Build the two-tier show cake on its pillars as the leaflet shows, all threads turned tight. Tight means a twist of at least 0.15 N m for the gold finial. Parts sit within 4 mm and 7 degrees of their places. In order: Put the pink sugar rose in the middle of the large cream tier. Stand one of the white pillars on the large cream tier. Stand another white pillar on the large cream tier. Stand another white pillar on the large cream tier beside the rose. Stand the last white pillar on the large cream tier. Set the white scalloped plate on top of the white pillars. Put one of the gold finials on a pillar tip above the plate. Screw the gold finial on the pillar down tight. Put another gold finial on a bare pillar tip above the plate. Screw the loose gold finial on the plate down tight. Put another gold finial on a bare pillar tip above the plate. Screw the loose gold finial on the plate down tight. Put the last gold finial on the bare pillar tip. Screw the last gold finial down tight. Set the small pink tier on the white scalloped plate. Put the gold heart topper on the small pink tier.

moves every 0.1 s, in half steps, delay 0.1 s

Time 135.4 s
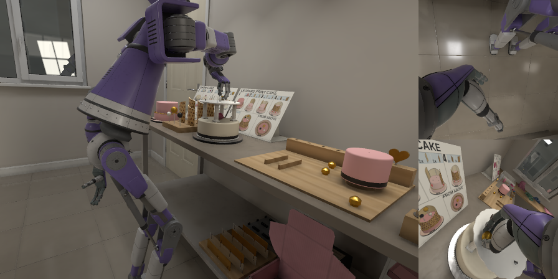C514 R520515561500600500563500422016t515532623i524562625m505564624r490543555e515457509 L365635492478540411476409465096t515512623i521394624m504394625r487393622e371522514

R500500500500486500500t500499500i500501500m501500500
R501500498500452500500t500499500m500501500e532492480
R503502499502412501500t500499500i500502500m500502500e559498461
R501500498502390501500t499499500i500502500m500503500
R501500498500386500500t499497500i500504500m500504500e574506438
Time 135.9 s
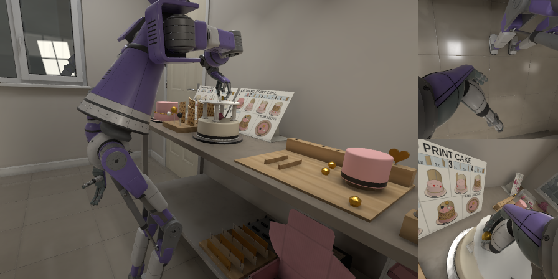C514 R520515561500600500591500459021t516529624i524564625m506566624r490543555e522456505 L365635492478540411476409466096t515512623i521394624m504394625r487393622e371522514

R500498500500384500500t499497499m500502500
R498502499501384503500m500499500e569506423
R498498499502384501500
R500500500500384500500t500499500m500499500r500500501
R501502498499384502500t500499501i500501500m500501500r500499505
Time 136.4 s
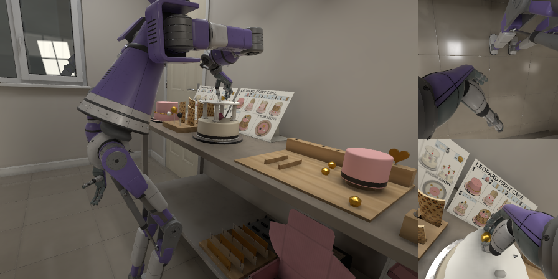C514 R520515561501600500573500569026t515526623i524568625m506567624r490543556e543456481 L365635492478540411476409465096t515512623i521394624m504394625r487393622e371522514

R500502500501386503500r500497506
R501502498501394503500t500499501m500502501r500497507e529506438
R502500501501406503500r500499505
R502498501501414503500r500500504
R501498503501418503500
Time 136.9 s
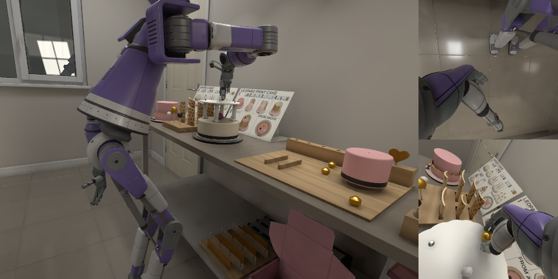C514 R520515561500600499489501599029t515524624i524569625m506569625r490540564e550459468 L365635492478540411476409465096t515512623i521394624m504394625r487393622e370522514

R502500501502418501500
R501500503502414501500e489556526
R502502501500404500500e475566548
R500504500500392500500i500501500
R500502500500386500500
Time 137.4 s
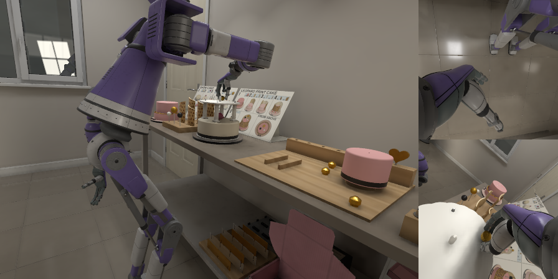C514 R521515561500600500419500558030t515524624i524569625m506569625r490540566e545471477 L365635492478540411476409465096t515512623i521394624m504394625r487393622e371522514

R497500501500392500500
R497498501500436500500
R498498499501476498500
R501500498
hold
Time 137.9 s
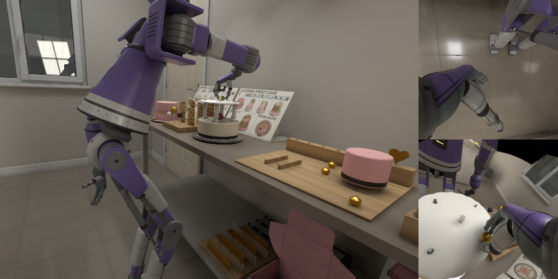C514 R520515561499600501401499511030t515524624i524570625m506569625r490540566e537471490 L365635492478540411476409465096t515512623i521394624m504394625r487393622e371522514

Rt500503500i500497500m500497500
Rt500505500i500496500m500495500
Ri500496500m500495500
Rt500504500i500496500m500495500
Rt500501500i499500500m500499500
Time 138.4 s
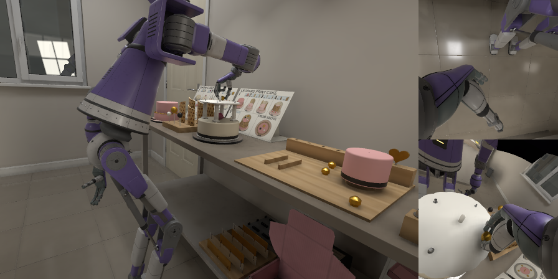C514 R520515561500600500401500511021t515529624i524565625m506564626r490540566e537471490 L365635492478540411476409465096t515512623i521394624m504394625r487393622e371522514

Rt501513496i499495498m500494497r500500499
Rt503525490i498489496m500489494r500500497
Rt502521492i499491497m500490495
R500500500500512500500t502523491i498489497m500488495r500500497
R502500501498554499500t502525490i498488496m499487494r500500497e536500449
R503500499498594499500t502526490i498486496m499486494
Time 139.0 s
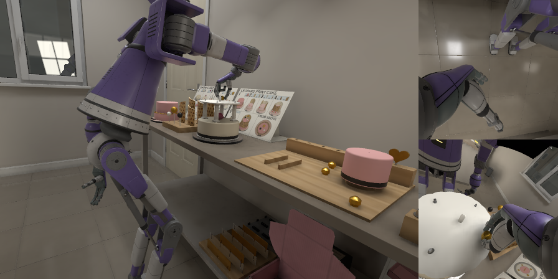C514 R520515562500600500402500519016t515532623i523563625m506563625r490540562e540471486 L365635492478540411476409466096t515512623i521394624m504394625r487393622e371522514

R502500497500606500500t503527489m499485494r500500497
R499500497502604501500t504531486i498484494m500483492r500501497e542482420
R498500499502598501500t504532485
R498500499500592500500t503529488i498486495m500485494r500501498
R500500500500588500500t503527489i498488496m499486494r500501498e508476479
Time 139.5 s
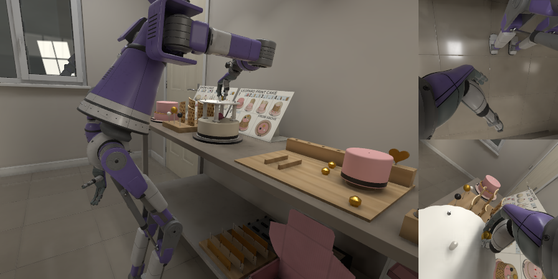C514 R520515561500600500449501586015t515532623i524562624m507562624r490541558e549468470 L365635492478540411476409465096t515512623i521394624m504394625r487393622e371522514

R500500500500590500500t502525491m499487495
R500500500500590500500t502522492i498490497m499489496r500501499
R500500500500596500500t502518494i498492498m499491497r500502499
R500500500500610500500t502516495i498493498m499492497
R499500502498618499500t502515496
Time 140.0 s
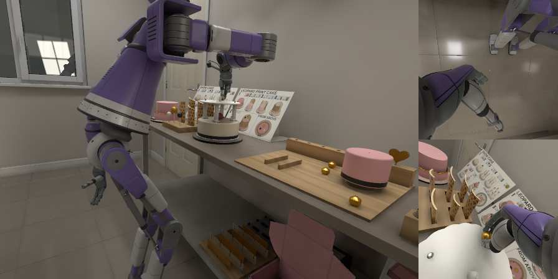C514 R520515561500600499529501596016t515532624i524563625m506563625r490543556e549463471 L365635492478540411476409465096t515512623i521394624m504394625r487393622e371522514

R499500502498620499500t501514496i499493498e450500592
R500502500498620499500t501516495e441498591
R500502500498618499500e434478588
R500500500498620499500e428484582
R500500500498618499500e426490574
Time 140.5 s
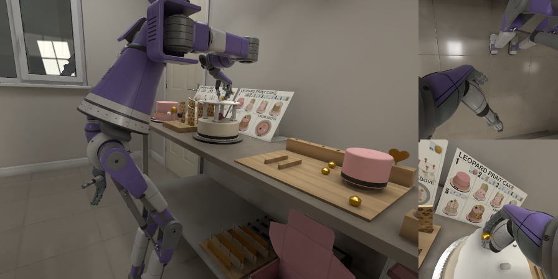C514 R520515561499600500598501519017t515531624i524563625m506563625r490544555e536462492 L365635492478540411476409465096t515512623i521394624m504394625r487393622e371522514

R500502500498618499500e424480566
R500502500499616497500e422468558
R500500500499592497500t502517494i498492497m500492496e434472542
R502500501500544500500m500491496
R503500499502512501500t502518494
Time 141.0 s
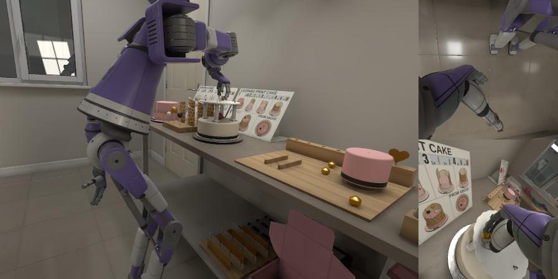C514 R520515561500600500567499426016t515531624i524563625m506563625r490544555e516457509 L365635492478540411476409466096t515512623i521394624m504394625r487393622e371522514

hold
Rt501517494i499493498m500492497
R500500500500496500500t501509498i499496499m500496499
R500500500500490500500t501500500i500499500m500499500
R501500498500464500500t500499500i500501500m500501500e525502487
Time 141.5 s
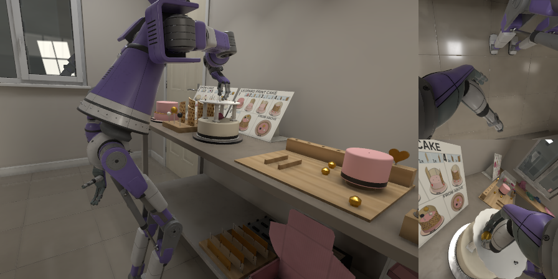C514 R520515561500600500564500423017t515531624i524563625m506563625r490544555e516456509 L365635492478540411476409465096t515512623i521394624m504394625r487393622e371522514

R501502498500422500500t500499500i500502500m500502500e551502468
R500500500500394500500t499499500i500502500m500503500
R500500500500384500500t499498500i500503500m500503500e572500441
R501500498500384500500t499497500m500503500e575510431
R501500498502386501500i500501500
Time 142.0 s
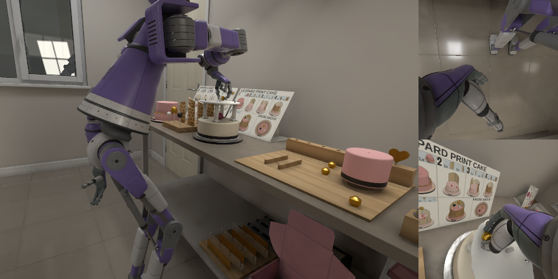C514 R520515561500600500599500484023t515528624i524566625m506566625r490544555e528456500 L365635492478540411476409465096t515512623i521394624m504394625r487393622e371522514

R500498500501384503500
R498500499499384502500m500501500r500499502
R498500499500384500500t500499500i500501500r500499505
R500502500502386501500i500502500m500501500r500499505
R501502498501390503500r500499505
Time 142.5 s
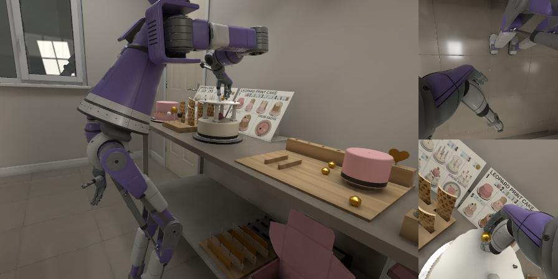C514 R520515561501600499563500578027t515525624i524567625m506568625r490543557e545457478 L365635492478540411476409466096t515512623i521394624m504394625r487393622e370522514

R501500498501404503500r500499505e518504455
R501500503501414503500r500499504
R501500503501418503500r500499504
R502500501501416503500r500499502
R502500501500416500500
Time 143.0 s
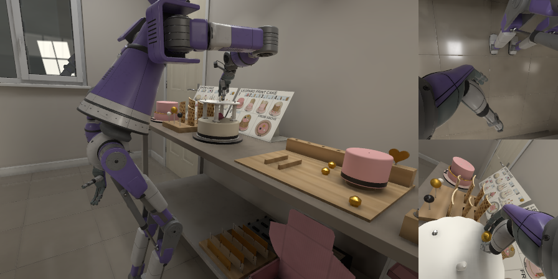C514 R520515561500600499479501598029t515525624i524569625m506569625r490541565e550460468 L365635492478540411476409465096t515512623i521394624m504394625r487393622e371522514

R501500503500406500500e478566543
R499502502500396500500
R500504500499388502500
R499500502500386500500
R497498501502420501500
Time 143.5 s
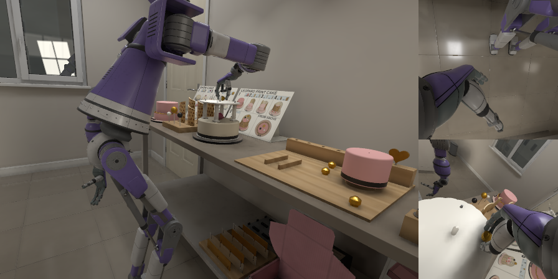C514 R521515561500600499411500546029t515525624i524569625m506569625r490540566e543471481 L365635492478540411476409465096t515512623i521394624m504394625r487393622e371522514

R498498499500466500500
R501500498499492497500
hold
hold
Rt500502500m500498500
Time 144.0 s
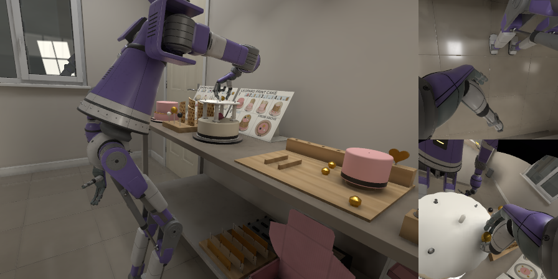C514 R520515561500600500401500511029t515525624i524569625m506569625r490540566e536471491 L365635492478540411476409465096t515512623i521394624m504394625r487393622e371522514

Rt500505500i500496500m500495500
hold
Rt500504500m500495500
Rt500499500i500496500
Rt500504499i500499500m500498499
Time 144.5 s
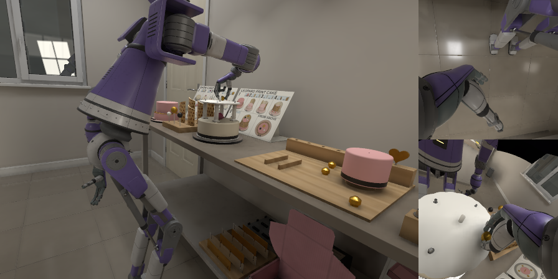C514 R520515561500600500401500511021t515528625i524564625m506564626r490540566e536471491 L365635492478540411476409465096t515512623i521394624m504394625r487393622e371522514

Rt502519494i499493498m500492496r500500498
Rt502523493i499493498m500491496r500500497
R501500498500504500500t502518494
R503500499500540500500t502520493i498491497m500490496r500500497
R502502501498584499500t502522492i498490497m500489495r500500497e554504421
R501500498500608500500
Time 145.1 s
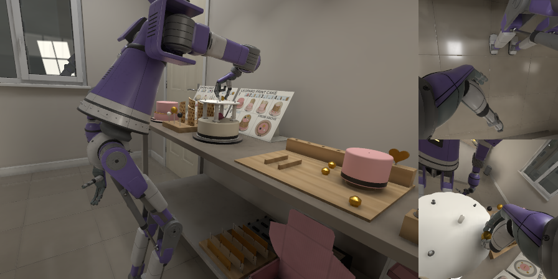C514 R520515561500600500402500522016t515532624i524563625m506563625r490540563e539471488 L365635492478540411476409466096t515512623i521394624m504394625r487393622e371522514

R499500497500608500500t502524490i498489496m499488494r500500497
R500500500502602501500t503525490m499487494
R500500500502596501500i498488496r500501497
R498500499500590500500t503525490
R498500499500590500500
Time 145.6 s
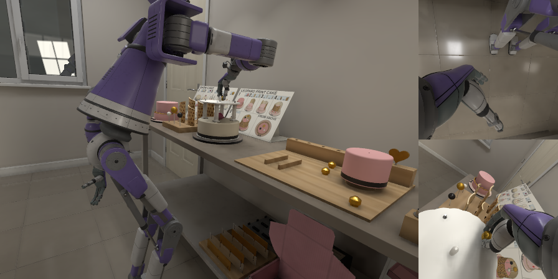C514 R520515561500600499459501591016t515532624i523563625m506563625r490541558e549467468 L365635492478540411476409465096t515512623i521394624m504394625r487393622e370522514

R500500500500592500500t503523491i499489496m500488495r500501499
R500500500500596500500t502522492i499490497
R499502502500606500500
R501500503500614500500t502520492i498491497m499489495r499501499
R501500503500618500500t502519493m499489496
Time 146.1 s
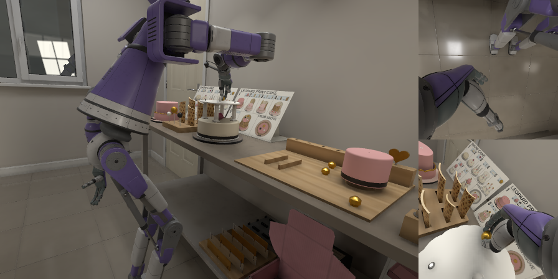C514 R520515561500600500553501585016t515532624i524563625m507563625r490542556e546464477 L365635492478540411476409465096t515512623i521394624m504394625r487393622e371522514

R502500501498618499500i498492497m499490496e444504590
R500502500498618499500t503521492i498491497m499489495e435480589
R500500500498618499500t503523491e428478585
R500500500498618499500t503524491i498490497m500488495e426496577
R500502500498618499500t503526489i498489496e426488567
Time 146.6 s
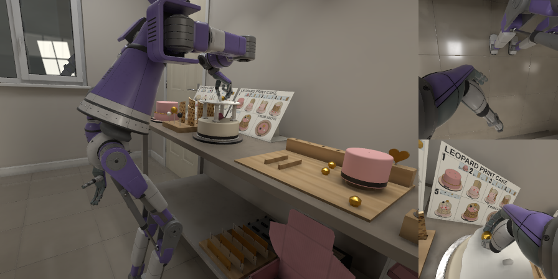C514 R520515561499600500600501503016t515532624i524563624m505563625r489543556e533462495 L365635492478540411476409465096t515512623i521394624m504394625r487393622e371522514

R498502499498618499500t503526490i498488496m500487495e422468562
R500500500498606499500t503525490e424464550
R500500500500562500500
Rt503524491i499489497m499488495
Rt502519493i499492497m500490495
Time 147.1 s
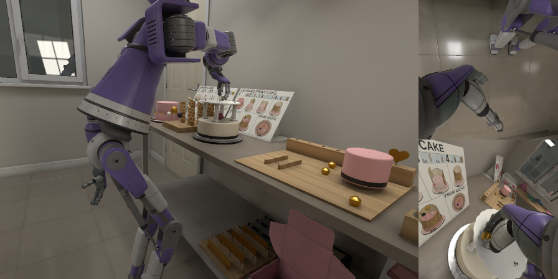C514 R520515561500600500564500423016t515532624i523563624m506563625r489543556e515457509 L365635492478540411476409466096t515512623i521394624m504394625r487393622e371522514

Rt502517494i499493498m500491496
Rt501511497i499496499m500494498
R502500501500494500500t500503500i500499500m499498500
R500500500500474500500t500499500i500501500m499500500
R501502498500436500500i500501500m500501500e543498473
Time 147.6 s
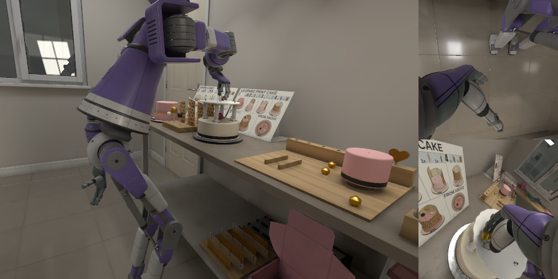C514 R520515561500600500566500425018t515530624i524564625m505563625r489543556e516457509 L365635492478540411476409465096t515512623i521394624m504394625r487393622e371522514

R501502498500402500500t500499500i500502500m500502500e564498453
R501500498502386501500t499499500i500502500m500503500e574502442
R500498500502382501500t499497500i500504500m500504500e574506433
R500500500500384500500t499497499i500502500
R500500500500384500500i500501500e568504420
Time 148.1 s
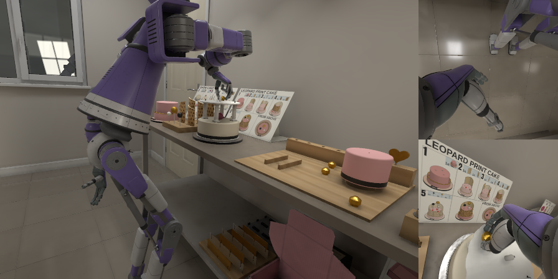C514 R520515561500600500600500509025t515527624i524567625m505567625r489543556e531457497 L365635492478540411476409466096t515512623i521394624m504394625r487393622e371522514

R498500499501384503500t500498500r500499503
R499502497501384503500r501498506
R501500498502384501500i500501501m501501500r501497507e547500414
R500500500502390501500r500498506
R502498501501400503500r500499504
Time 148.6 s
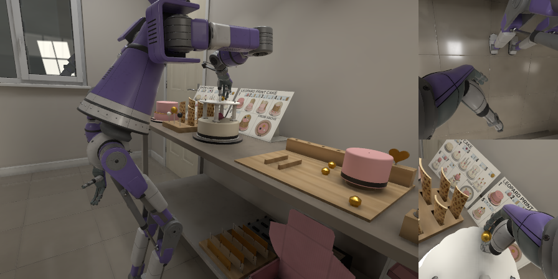C514 R520515561501600500540500592029t515524624i524569625m506569625r490540562e547458475 L365635492478540411476409466096t515512623i521394624m504394625r487393622e371522514

R502500501501412503500r500500503
R502500501501416503500
R501500503499418502500
R502500504500418500500
R501500503502408501500e483564534
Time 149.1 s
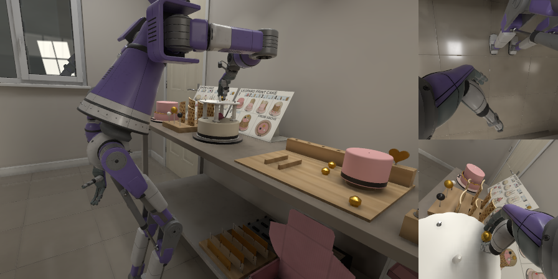C514 R520515561500600499462501593030t515524624i524569626m506569625r490540566e550461468 L365635492478540411476409465096t515512623i521394624m504394625r487393622e371522514

R500500500502398501500
R500502500500388500500
R499500502500384500500
R497500501500408500500
R498500499500452500500
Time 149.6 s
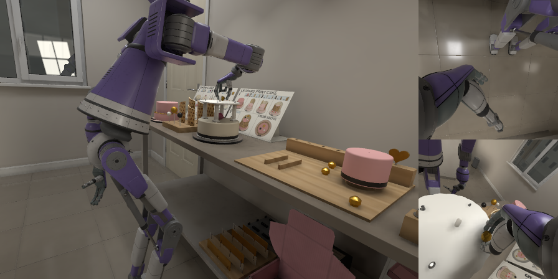C514 R520515561499600500403499523030t515524624i524569626m506569625r490540566e541471485 L365635492478540411476409465096t515512623i521394624m504394625r487393622e371522514

R501500498
hold
hold
Rt500504501i500493500m500495500
hold
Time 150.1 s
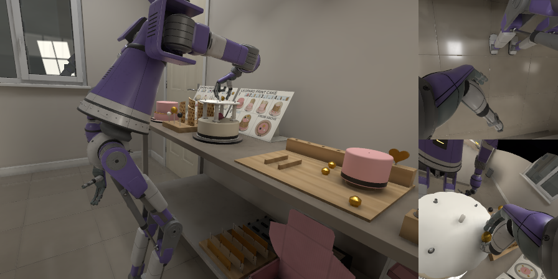C514 R520515561499600500401499511029t515524624i524569626m506569625r490540566e536471491 L365635492478540411476409465096t515512623i521394624m504394625r487393622e371522514

Rt500505500m500495500
Rt501505499i499496499m500498499
Rt501515495i498492497m500494497r500500498
Rt502520493i498489496m499491496r500500497
R500500500500526500500
R502500501499572497500t502519493i498489496m499491496r500500497e549506429
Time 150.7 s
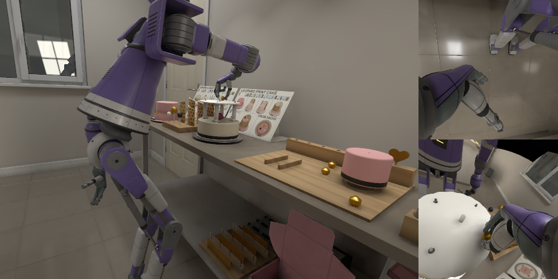C514 R520515561500600500401500513017t515531624i524562625m506564625r490540564e536471491 L365635492478540411476409466096t515512623i521394624m504394625r487393622e371522514

R501500498499602497500t502521493i498488496m500490496r500500497
R502498497500608500500t503522492i498487496m500489496
R500498500502604501500t504526490i498485495m500488495r500500497e537474424
R500500500502596501500i497486495
R500500500502592501500t504523492i497488496m500489496r500501497
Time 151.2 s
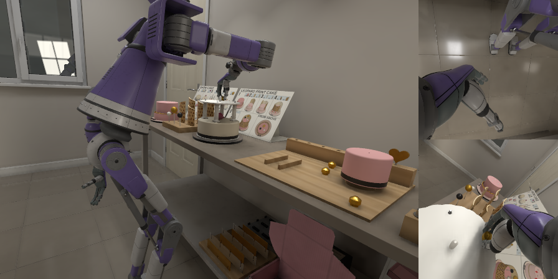C514 R520515561500600499455501589015t513531624i525560625m506563624r490540559e549467469 L365635492478540411476409466096t515512623i521394624m504394625r487393622e371522514

R500500500500588500500t504521493i497490496m500490496e506482487
R500500500500590500500t504519494i498491497m500492497
R500500500500594500500t504515496i498492498m500494498r500501499
R500500500500604500500t504513496
R499500502500612500500t503512496i498492497r500501499
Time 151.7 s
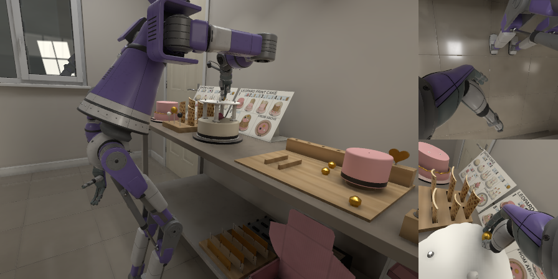C514 R520515561500600499528501596017t514531624i524562626m506563625r490542557e549464469 L365635492478540411476409465096t515512623i521394624m504394625r487393622e371522514

R499500502499618497500t502511497i498493497m500495498r500501499e457496584
R499500502498618499500t502511497
R500500500498620499500t503516495i498491497m500493497e436490592
R500500500498620499500t504522492i498488496m500491496e429478588
R500500500498620499500t504524491i498487495m500490496
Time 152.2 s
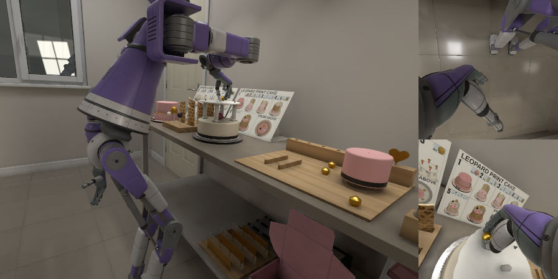C514 R520515561499600500598501522017t514530624i524562625m506563624r490543556e538464489 L365635492478540411476409465096t515512623i521394624m504394625r487393622e371522514

R497500501498620499500e425492571
R498500499498618499500e422466565
R498500499498612499500e423460556
R500498500500574500500
Rt504522492
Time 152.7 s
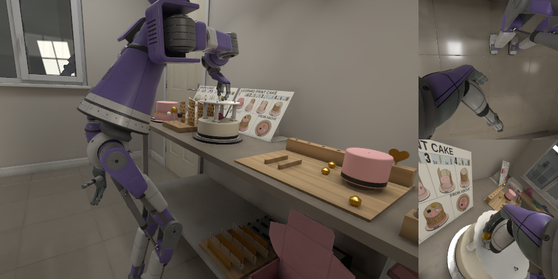C514 R520515561500600500565500424016t514531624i524561625m506563624r490543556e516457509 L365635492478540411476409466096t515512623i521394624m504394625r487393622e371522514

R500498500500504500500t504521493i498488496
R500500500t504520493m500491496
Rt504519494i498489497m500492497
Rt503515495i498491497m500493497
R500500500500494500500t501506499i499497499m500497499e502490497
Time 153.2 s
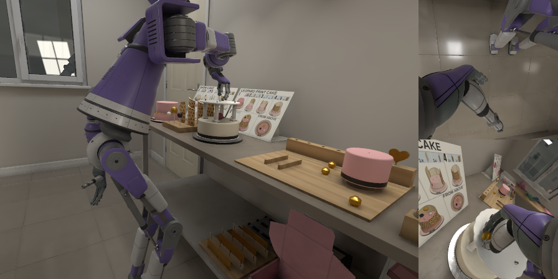C514 R520515561500600499563500423016t514531624i525561625m506563625r490543556e516458509 L365635492478540411476409466096t515512623i521394624m504394625r487393622e371522514

R500500500500484500500t500499500i500500499m500501500e509490494
R500500500502450501500i500501500e535496477
R501500498502410501500t500499500i500502500m500502500e561500458
R501500498500388500500t499499500i500502500m500502500e571500445
R501500498500384500500t499496500i500505500m500505500r500500501e572504437
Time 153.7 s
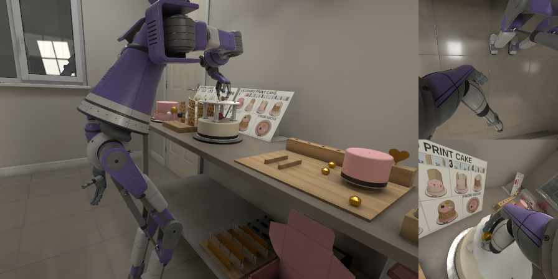C514 R520515561500600500592500461021t515528624i525564625m506565625r490543556e522457505 L365635492478540411476409466096t515512623i521394624m504394625r487393622e371522514

R500500500502386501500t500496500i499505500m500503500r500499505
R500500500501384503500m500502500r500497506e569504423
R498502499499384502500t501499500r500498507
R499500497500382500500r500499505
R500498500502384501500r500500504e549498413
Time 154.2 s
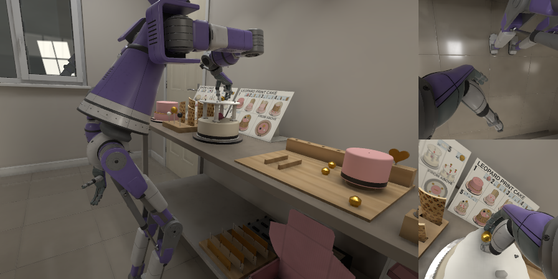C514 R520515561500600499572500569029t515524624i524569625m506569625r490540564e544457481 L365635492478540411476409466096t515512623i521394624m504394625r487393622e370522514

R501502498501384503500
R500500500501398503500m500501500
R502500501501408503500
R502500501501414503500
R502500501501418503500
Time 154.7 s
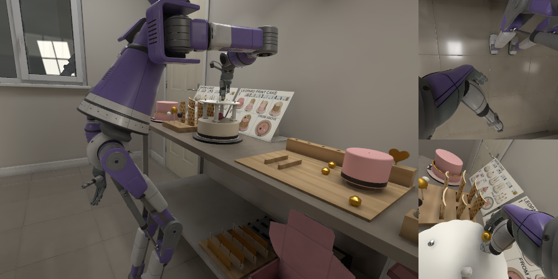C514 R520515561500600499488501599030t515524624i524569625m506569625r490540566e550459468 L365635492478540411476409465096t515512623i521394624m504394625r487393622e370522514

R502500501502418501500
R501500503500412500500e487556529
R502500501500402500500
R500502500500390500500
R499502502502386501500
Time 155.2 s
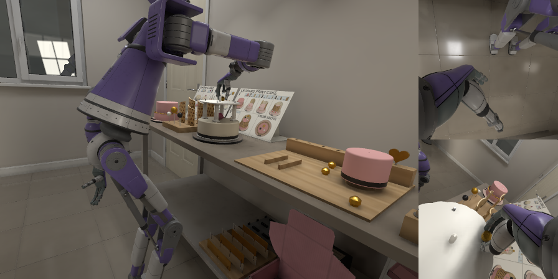C514 R521515561500600499423500564030t515524624i524569625m506570625r490540566e547469473 L365635492478540411476409465096t515512623i521394624m504394625r487393622e370522514

R497500501502396501500
R497498501500438500500
R500500500499480497500
hold
R501500498
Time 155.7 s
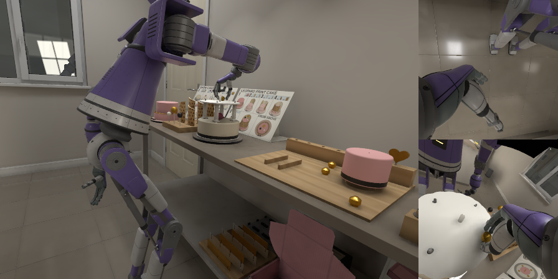C514 R520515561499600500401499511030t515524624i524569625m506570625r490540566e537471490 L365635492478540411476409465096t515512623i521394624m504394625r487393622e371522514

hold
hold
Rt500503500i500497500m500497500
Rt500505500i500496500m500496500
Ri500496500
Rt500504500i500496500m500496500
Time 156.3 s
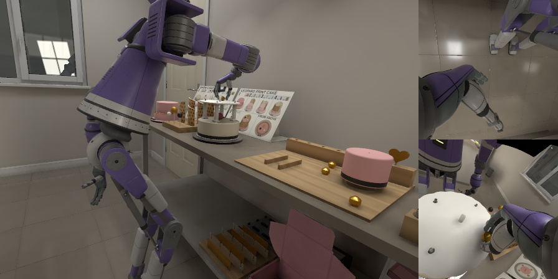C514 R520515561500600500401500511025t515527624i524567625m506567625r490540566e537471490 L365635492478540411476409465096t515512623i521394624m504394625r487393622e371522514

Rt501505499
Rt502521493i498490497m500490496r500500498
Rt504535484i497483493m499484492r500500497
Rt504535484i497483493m499483492
R500500500500514500500t503533486r500500497
R502500501500558500500t502528489i498486495m500485494r500500497
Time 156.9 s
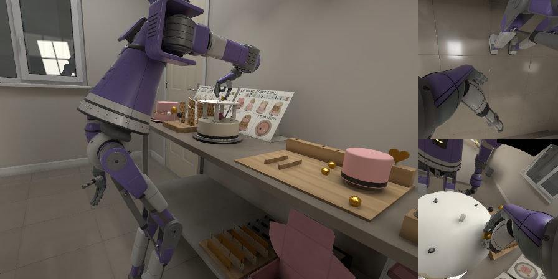C514 R520515561500600500401500512016t516532623i523562625m506564624r490540563e538471489 L365635492478540411476409465096t515512623i521394624m504394625r487393622e370522514

R503500499498596499500t501520493i499490497m500489496e556502410
R501500498500610500500t501518494i499492498m500491497r500500497
R498502499502604501500t501517494
R500502500502596501500t501516495i499493498m499491497r500501497
R500502500500592500500t501514496i499494498m499492497
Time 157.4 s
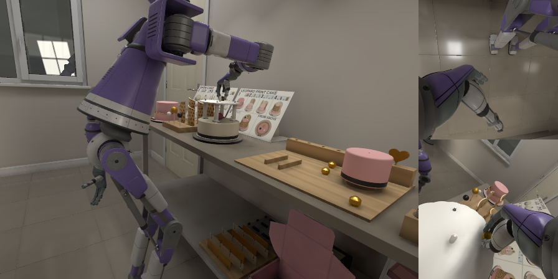C514 R520515561501600499436501577017t515532624i524562625m507565625r490540559e548470472 L365635492478540411476409465096t515512623i521394624m504394625r487393622e371522514

R500502500500590500500t501513496
R500502500500590500500r500501499
R500502500500592500500t501514495
R502502501500598500500t501516495i499493498m500491497r500501499
R502502501500610500500t502518494i499492497m500490496r500501499
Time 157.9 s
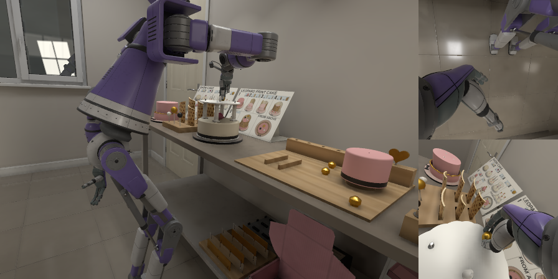C514 R520515561500600499523501597017t515532624i524563625m506565625r490542556e548463471 L365635492478540411476409465096t515512623i521394624m504394625r487393622e371522514

R502502501500616500500t502520493i498490497m500489495
R502502501500620500500e450504589
R501502498498620499500i498491497e439496591
R501502498498618499500t503521493e434478588
R501500498498618499500
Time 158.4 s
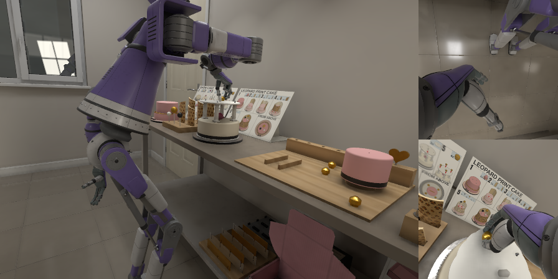C514 R520515561499600500593501538016t514532624i524562625m506564624r490543556e539464488 L365635492478540411476409466096t515512623i521394624m504394625r487393622e371522514

R501500498498618499500t504520493e428498571
R500502496498620499500m500490496e424478566
R500502496498618499500t505519494i498493498e420460561
R499500497500590500500t507518494m499491497e439472542
R501500498500542500500
